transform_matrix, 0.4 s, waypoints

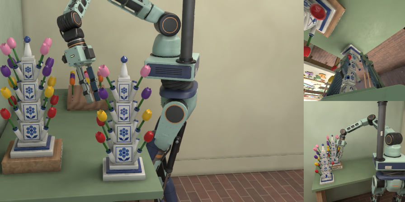R 204 542 230, -38 21 -90, -24 -96 -13, 42. Base. Camera -264 1878 643, 18 -94 -29, -98 -19 3
matrix: 0.896 -0.236 -0.376 0.204 -0.165 -0.963 0.211 0.542 -0.412 -0.127 -0.902 0.230; gripper: 0.042
base: 0.000 0.000 0.000

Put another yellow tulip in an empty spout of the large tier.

matrix: 0.929 -0.209 -0.304 0.262 -0.166 -0.973 0.162 0.402 -0.330 -0.100 -0.939 0.236
